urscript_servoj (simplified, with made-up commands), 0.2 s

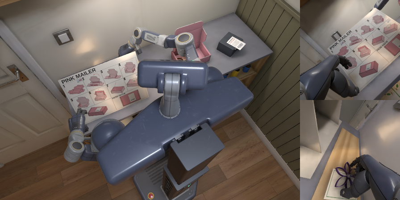R joints 17 80 -103 35 129 -55 -67, 652 -89 876, 0 0 -100, 34 94 0, 51, tips 15 2 125, 15 92 126, 6 44 74, -10 40 66, -21 39 60. L joints 86 -4 -23 134 63 -103 -51, 340 291 986, 41 -14 -90, -85 29 -44, 65, tips 15 -7 124, 24 -87 125, 6 -86 125, -10 -40 66, -22 -39 60. Torso joints 592. Base. Camera -202 181 1961, 43 -21 -88, -51 -86 -4
right: servoj([0.2920, 1.3995, -1.7917, 0.6191, 2.2552, -0.9544, -1.1625])
right: rq_move(120)
right: set_thumb([0.015, 0.002, 0.125])
right: set_index([0.015, 0.092, 0.126])
right: set_middle([0.006, 0.044, 0.074])
right: set_ring([-0.010, 0.040, 0.066])
right: set_little([-0.021, 0.039, 0.060])
left: servoj([1.5084, -0.0770, -0.3930, 2.3408, 1.1006, -1.7906, -0.8964])
left: rq_move(84)
left: set_thumb([0.015, -0.007, 0.124])
left: set_index([0.024, -0.087, 0.125])
left: set_middle([0.006, -0.086, 0.125])
left: set_ring([-0.010, -0.040, 0.066])
left: set_little([-0.022, -0.039, 0.060])
set_torso([0.592])
set_base([0.000, 0.000, 0.0000])

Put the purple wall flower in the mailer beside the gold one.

right: servoj([0.2917, 1.3992, -1.7910, 0.6179, 2.2554, -0.9551, -1.1632])
right: rq_move(126)
right: set_thumb([0.015, 0.007, 0.125])
right: set_index([0.015, 0.088, 0.126])
right: set_ring([-0.010, 0.041, 0.066])
left: rq_move(83)
left: set_middle([0.006, -0.086, 0.126])
left: set_little([-0.021, -0.039, 0.060])
set_base([0.000, 0.000, -0.0002])
